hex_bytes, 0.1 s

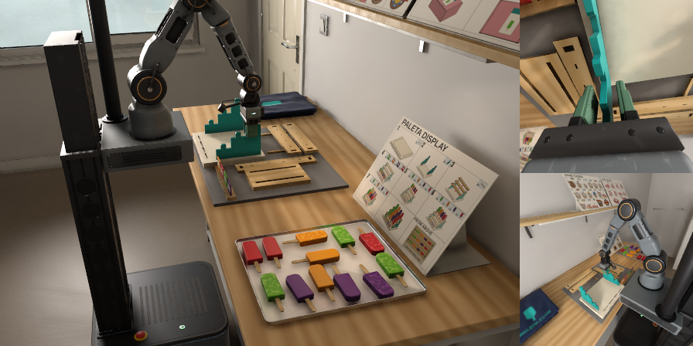R -42 648 1615, -1 100 0, -26 0 97, 32. Base. Camera 775, -1 45 89, 100 1 0

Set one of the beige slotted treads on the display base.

80080179B800800800A9A800800800
